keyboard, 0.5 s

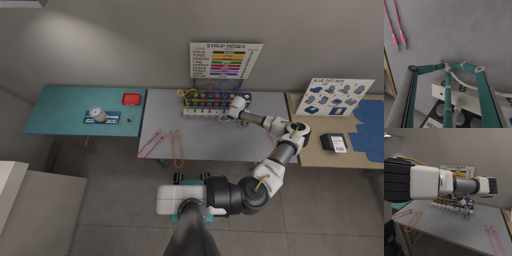R 394 1136 497, 40 92 -4, -79 36 50, 15, tips 0 -14 199, 12 7 200, -12 7 200. Base. Head 0 68. Camera 1170, 0 93 37, 100 0 0

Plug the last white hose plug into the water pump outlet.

> x15 thumb 0 12 -5 index -16 -9 -8 middle 17 -9 -8
